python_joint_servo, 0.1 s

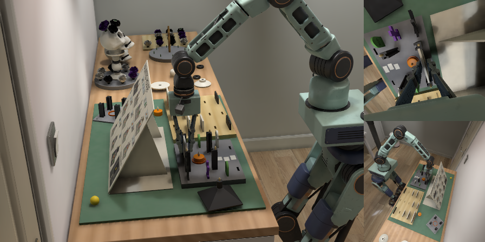R joints -26 35 -18 98 12 48 92, 531 112 87, 1 -1 -100, 100 2 1, 18. Torso joints 382. Base. Camera 637 1653 918, -6 -90 -43, -100 8 -4
arm.servo_j([-0.457, 0.612, -0.306, 1.713, 0.214, 0.845, 1.612])
arm.gripper.move(0.018)
torso.move(0.382)
base.move(0.000, 0.000, 0.000)

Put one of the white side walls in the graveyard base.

pass
